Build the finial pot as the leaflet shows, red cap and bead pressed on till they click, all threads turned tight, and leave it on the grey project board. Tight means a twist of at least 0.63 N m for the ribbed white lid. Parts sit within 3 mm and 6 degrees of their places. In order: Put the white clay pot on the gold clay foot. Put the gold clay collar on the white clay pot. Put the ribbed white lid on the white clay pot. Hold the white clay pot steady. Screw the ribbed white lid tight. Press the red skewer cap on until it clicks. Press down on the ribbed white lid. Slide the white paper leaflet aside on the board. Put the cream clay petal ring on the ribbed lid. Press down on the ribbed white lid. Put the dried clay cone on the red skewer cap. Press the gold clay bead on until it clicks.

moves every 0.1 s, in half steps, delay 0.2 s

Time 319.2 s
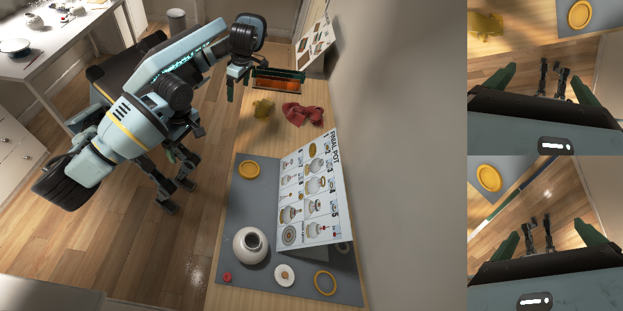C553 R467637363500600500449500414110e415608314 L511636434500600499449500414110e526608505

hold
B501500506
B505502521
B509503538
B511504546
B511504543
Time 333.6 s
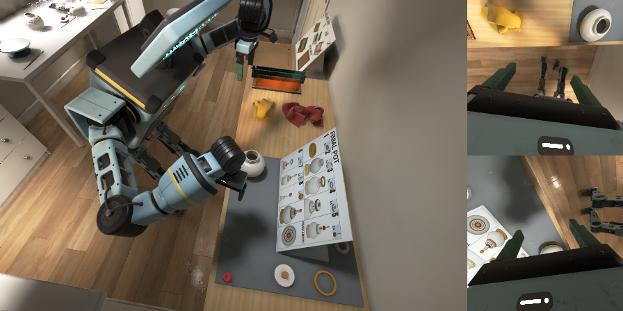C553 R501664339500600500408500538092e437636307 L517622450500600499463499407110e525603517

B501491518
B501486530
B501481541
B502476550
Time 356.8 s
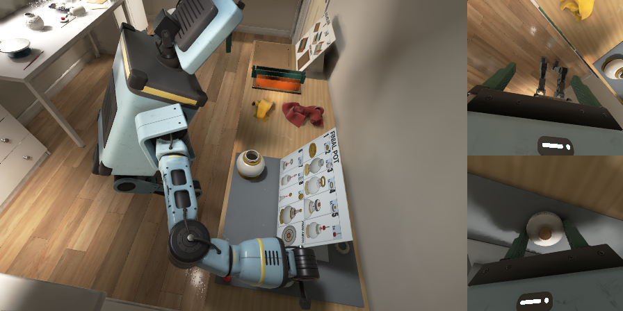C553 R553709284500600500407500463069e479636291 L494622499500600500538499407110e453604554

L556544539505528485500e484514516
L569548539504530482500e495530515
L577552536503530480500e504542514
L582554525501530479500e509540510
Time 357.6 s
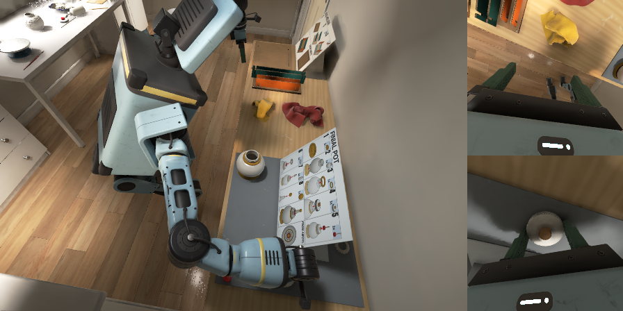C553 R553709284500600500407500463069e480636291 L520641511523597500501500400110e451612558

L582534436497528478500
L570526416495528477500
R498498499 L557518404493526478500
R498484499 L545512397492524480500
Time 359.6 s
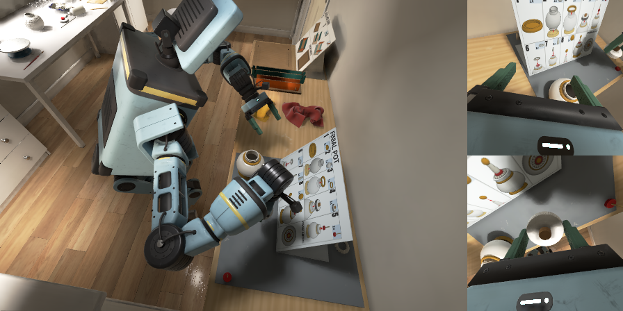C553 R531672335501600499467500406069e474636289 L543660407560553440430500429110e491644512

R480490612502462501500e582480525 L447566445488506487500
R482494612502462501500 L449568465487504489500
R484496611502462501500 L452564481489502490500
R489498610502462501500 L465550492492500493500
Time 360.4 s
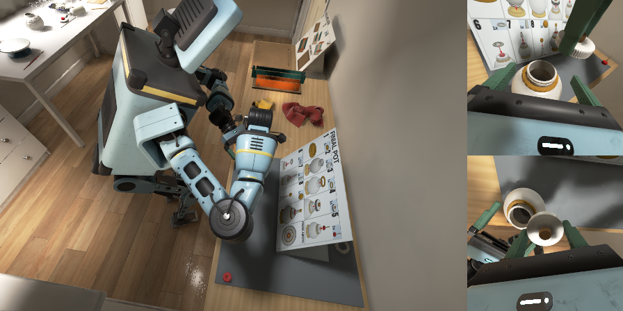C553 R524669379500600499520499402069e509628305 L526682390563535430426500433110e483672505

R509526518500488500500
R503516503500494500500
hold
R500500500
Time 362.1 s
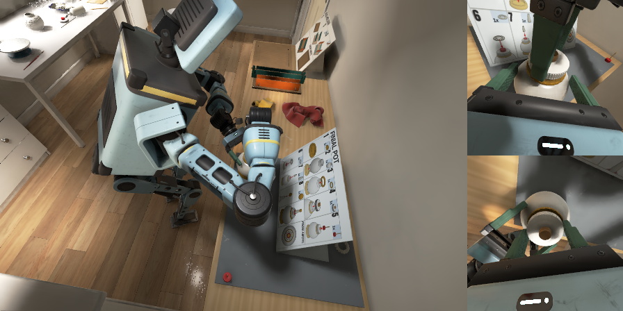C553 R527681390500600500537500407069e519630314 L527687392563533430425500433103e480676507

hold
hold
hold
hold
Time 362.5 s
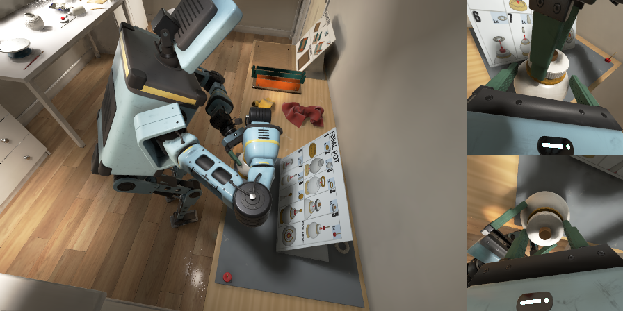C553 R526681390500600500537500407069e519630314 L527687392563532429425501434103e480677507

hold
R502504501500544500500
R502504501502588501500
R502504501502604501500e499494497
R500504500500606500500
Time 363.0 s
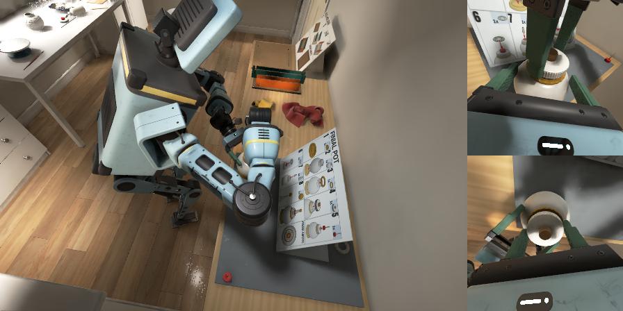C553 R526681390500600500516500401068e519630314 L527687392563531429425500434103e480677507

R500504500500606500500
R502504501502606501500
R502504501502606501500
R502504501500606500500e501494498
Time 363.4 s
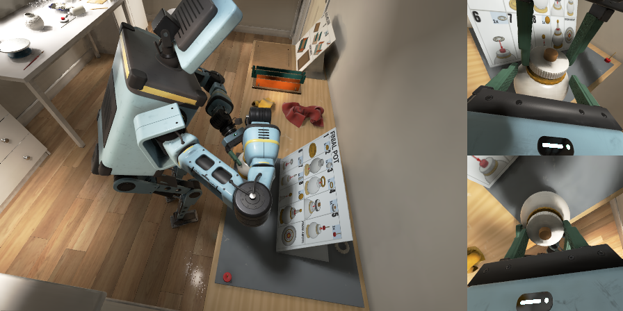C553 R526681390500600500441500419068e519629314 L527687392563531429425500434103e480677507

R502504501500606500500
R502504501503606499500
R500504500503604499500
R502504501502606501500e499498497
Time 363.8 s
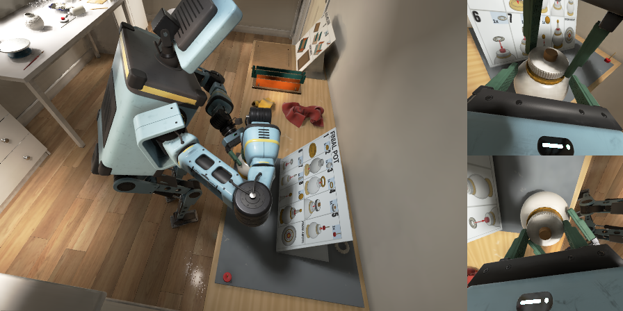C553 R526681390500600500401500485068e519629314 L527687392563532429425500434103e480676507

R502504501502606501500
R501504503500606500500
R502504501501606498500
R502504501503606499500e498496499
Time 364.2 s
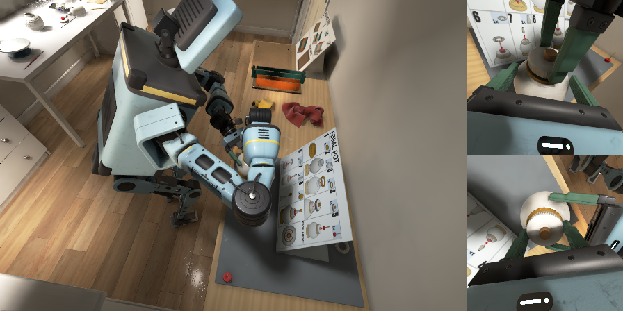C553 R526682390500600500420500560068e519629314 L527687392563531429425500434103e480677507

R502504501503606499500
R502504501500604500500
R502504501502604501500
R502504501503606499500e499496497
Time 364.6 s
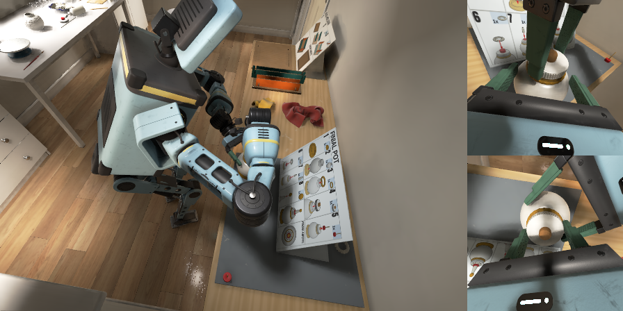C553 R526682390500600500487500599068e519629314 L527687392563532429425501434103e480676507

R502504501501606498500
R502504501500604500500
R502504501502604501500
R502504501503598499512e500496500
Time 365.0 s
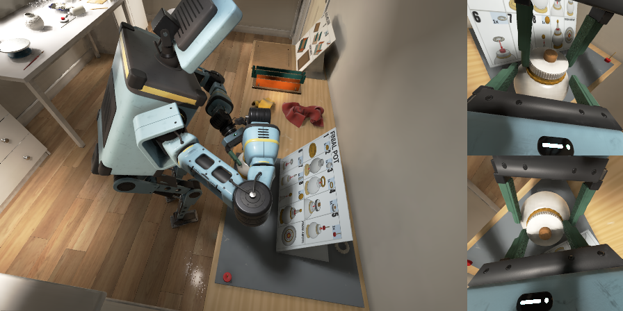C553 R526682390500600500561500579068e519628314 L527687392563531429425501434103e480676507

R502504501501562498500
R502502501500522500500
hold
R503500499502492501500
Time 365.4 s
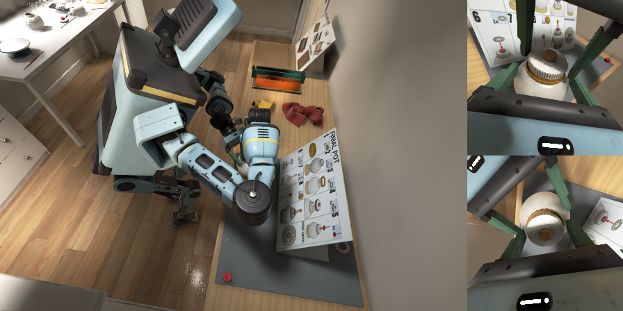C553 R526682390500600500594500534080e519628314 L527687392563531429425500434103e480676507

R503500499500456500500
R501500498500416500500
R500502500500396500500
R503502499500394500500e500498500
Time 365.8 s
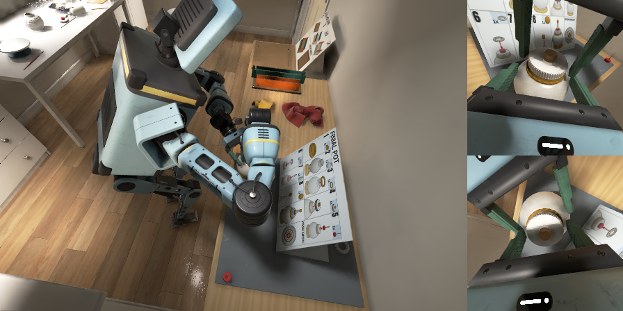C553 R526682390500600500584500554080e519628314 L527687392563531429425500434103e480676507

R503500499498394499500
R502500501500394500500
R500502500500394500500
R501502498500394500500e499496497
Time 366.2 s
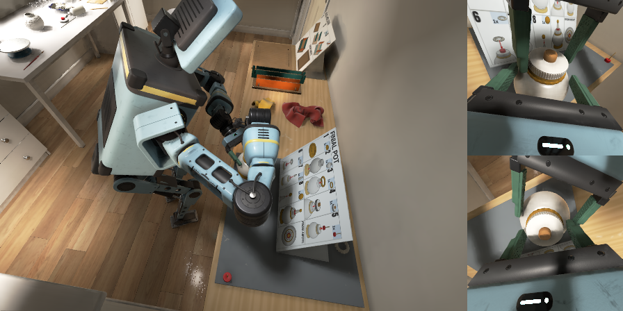C553 R526682390500600500519500598081e519629314 L527687392563531429425500434103e480676507

R503500499500394500500
R503500499500394500500
R503502499498394499500
R502502501498394499500
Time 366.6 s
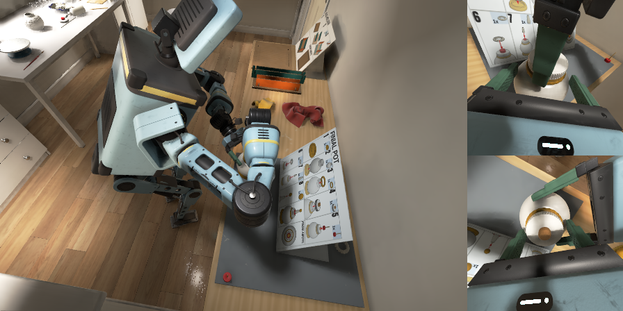C553 R526682390500600500443500582081e518629314 L527687392563531429425500434103e480676507

R502500501500394500500e501496503
R501500498500396500500
R501500498500396500500
R503502499499402502500
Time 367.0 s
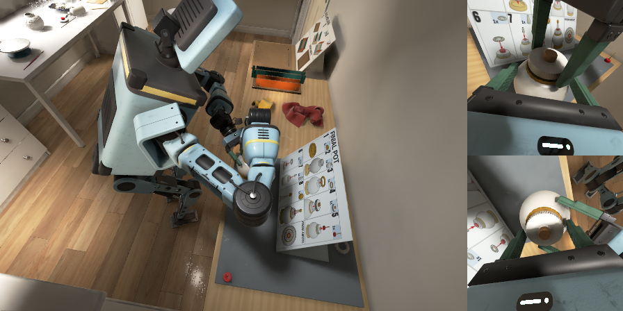C553 R526682390500600500401500516080e519629314 L527687392563531429425500434103e480677507

R503502499499438502500
R502502501500478500500
hold
R500500500500500500478
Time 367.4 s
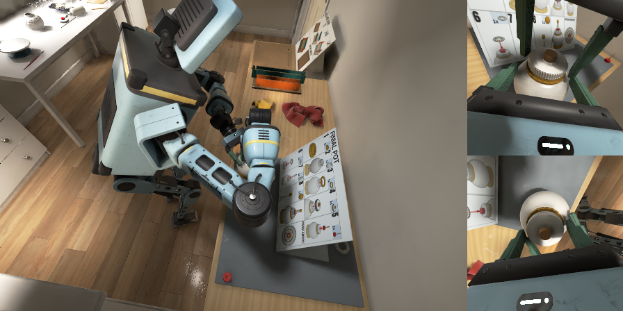C553 R526682390500600500408500460080e519630314 L527687392563531429425500434103e480677507

hold
hold
R503502499 L501522503
hold
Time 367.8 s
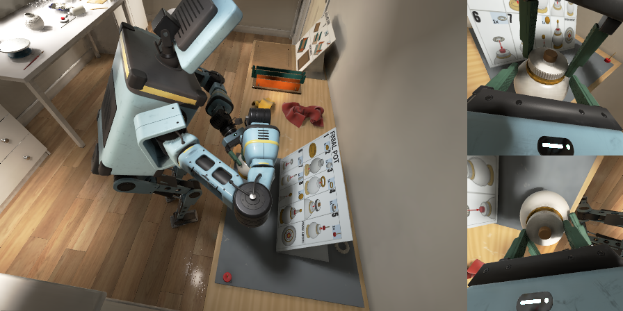C553 R526682390500600500409500459069e519630314 L527687392563531429425500434102e480677507

hold
R503502499500540500500e500490500
R503502499500580500500
R503502499500592500500
R501502498500592500500
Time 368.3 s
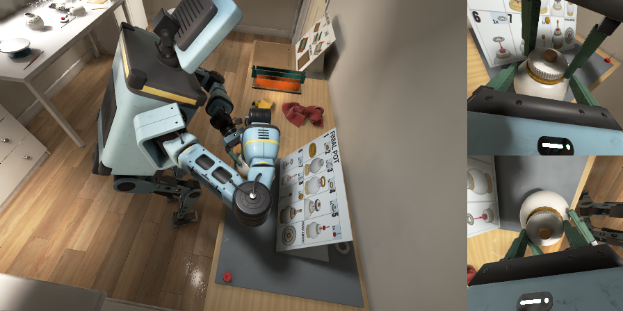C553 R526682390500600500402500479069e519629314 L527687392563531429425500434102e480677507

R501502498500594500500
R501502498502594501500 L501522503504498506500
R500502500502594501500e499492497
R500502500500594500500
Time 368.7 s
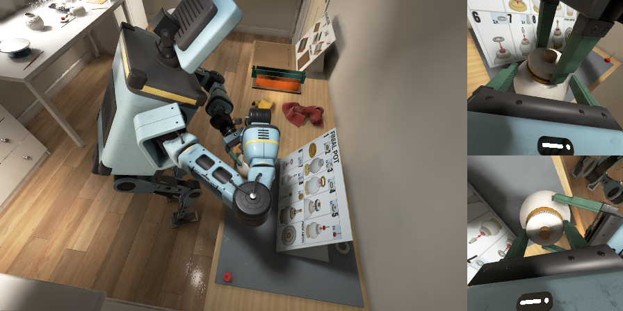C553 R527682390500600500412500547069e519630314 L527687392563531429425501434102e480677507

R500502500502594501500
R500502500502594501500
R500502500502594501500
R500502500502590501500
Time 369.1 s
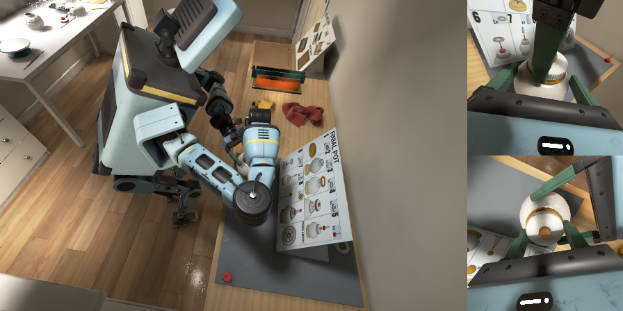C553 R527682390500600500464500593069e519629314 L527687392563531429425501434102e480677507

R499502502502572501500e500496500
R499502502502552501500
R499502502502542501500
R499502502502540501500
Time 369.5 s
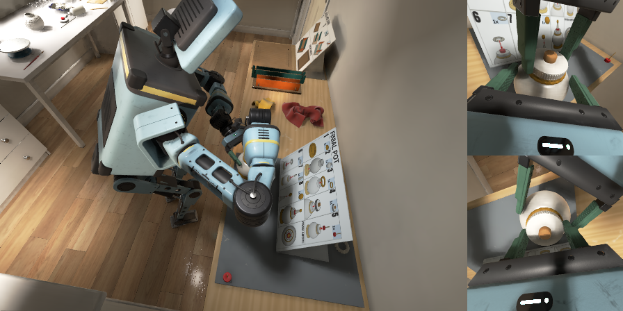C553 R527682390500600499527501596069e519629314 L527687392563531429425501434102e480677507

R499502502502540501500
R499502502502540501500
R499502502502540501500
R501502503503542499500
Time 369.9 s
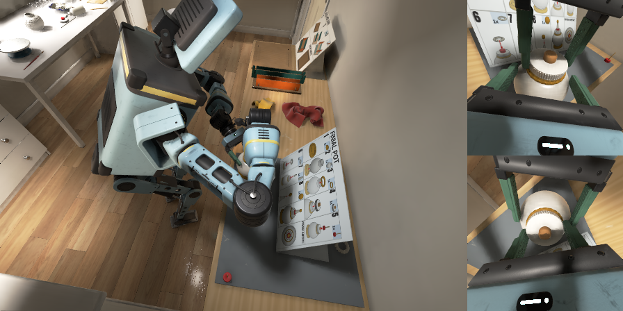C553 R526683390500600499551501586069e519629314 L527687392563531429425500434102e480677507

R501502503503542499500
R501502503502542501500e501492498
R501502503503534499500
R502500501500488500500 L503502499500500500500
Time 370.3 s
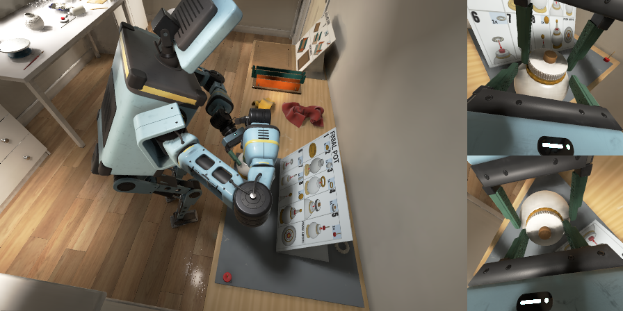C553 R526683390500600499573501568069e519629314 L526687392562531428424501435102e480676507

hold
hold
hold
hold
